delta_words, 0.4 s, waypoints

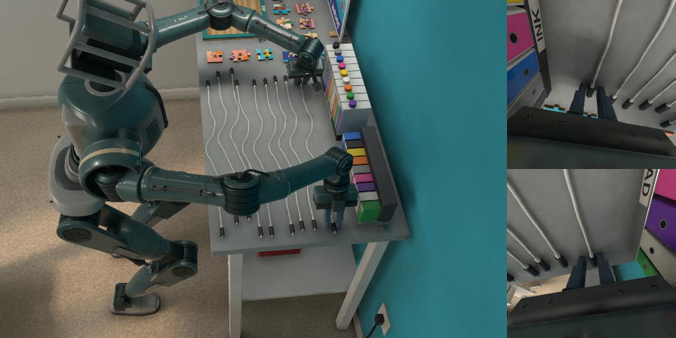R 261 1333 768, 4 94 -35, 99 -1 11, 21. L 198 1331 1311, -5 94 33, -99 0 -14, 21. Base. Camera 1348, 3 81 58, 100 -3 0

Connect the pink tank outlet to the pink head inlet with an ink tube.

R down 3 tipaway 0 close 21 L down 3 close 21 B500500500
